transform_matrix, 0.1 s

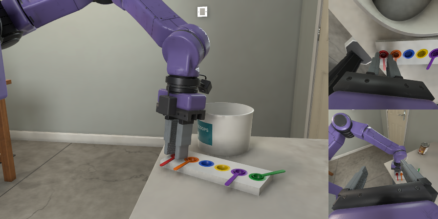R 376 -14 343, 40 84 -38, 91 -42 2, 94. L 519 92 28, -9 -8 -99, 70 -71 -1, 23. Camera 543 -497 262, -8 97 -24, 100 8 -1
right matrix: 0.141 0.907 0.398 0.376 0.350 -0.421 0.837 -0.014 0.926 0.021 -0.377 0.343; gripper: 0.094
left matrix: 0.709 0.699 -0.094 0.519 0.695 -0.715 -0.081 0.092 -0.124 -0.008 -0.992 0.028; gripper: 0.023

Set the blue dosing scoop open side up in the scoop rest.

left matrix: 0.709 0.699 -0.093 0.523 0.695 -0.715 -0.081 0.095 -0.123 -0.007 -0.992 0.056; gripper: 0.020
